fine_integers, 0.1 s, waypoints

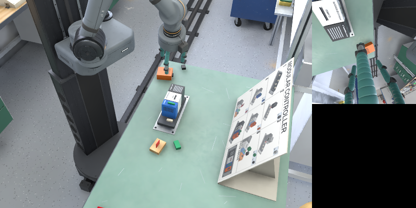R 330 204 147, -22 21 -95, -58 -82 -4, 86. Camera 981 -504 934, -49 47 -74, 71 71 -3
33007,20425,14690,-28436,8931,4097,8609

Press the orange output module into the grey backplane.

30269,24014,11997,-29037,12565,2179,8612
